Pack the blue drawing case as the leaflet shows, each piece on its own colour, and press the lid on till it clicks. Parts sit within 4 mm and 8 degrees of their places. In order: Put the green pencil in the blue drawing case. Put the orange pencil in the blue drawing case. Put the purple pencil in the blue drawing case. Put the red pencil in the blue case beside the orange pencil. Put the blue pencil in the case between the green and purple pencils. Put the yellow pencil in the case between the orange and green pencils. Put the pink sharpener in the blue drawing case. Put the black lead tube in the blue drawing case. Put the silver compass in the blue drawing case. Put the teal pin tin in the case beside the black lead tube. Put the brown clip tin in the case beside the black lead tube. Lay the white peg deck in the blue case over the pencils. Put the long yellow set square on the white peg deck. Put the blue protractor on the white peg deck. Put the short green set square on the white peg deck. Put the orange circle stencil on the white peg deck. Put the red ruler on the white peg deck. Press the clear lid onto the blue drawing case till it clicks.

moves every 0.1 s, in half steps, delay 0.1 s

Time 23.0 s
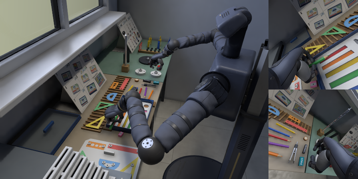C531 R544676609500600500413500549008t517531607i518564608m506544574r490540566l478539560e641618625 L484693486502600508597500474000t518464606i519443607m506456564r490458558l478459552e520650396

L579506552504500499500e492542548
L567520543502500500500e496542542
L544526528502500500500
L522528513
L507522504
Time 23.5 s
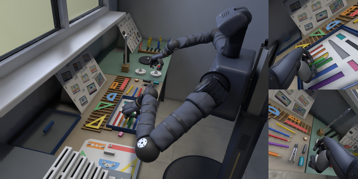C531 R544676609500600500413500549008t517531607i518564608m506544574r490540566l478539560e641618625 L503696499502599510597500475000t518464606i519443607m506456564r490458558l478459552e519661407

hold
L500502500
hold
hold
hold
L498502500504502499500
